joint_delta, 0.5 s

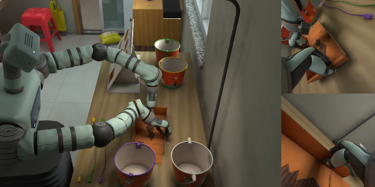R joints 96 11 -91 54 66 -85 124, 666 30 26, 21 -7 -97, 92 -32 22, 0, tips 11 35 102, 18 42 105, 1 45 104. L joints 94 47 -92 58 144 -78 -49, 613 200 38, 2 29 -96, 6 95 29, 9, tips 17 -24 106, 15 -43 103, 3 -46 101. Torso joints 188. Base. Camera 466 -904 1041, 7 78 -63, 100 -9 0

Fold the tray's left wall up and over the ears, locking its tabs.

R493493495489494510497500t506526486i497478488m503490495 L513551532519524463534527t496508498i502481502m500484503 B500500500
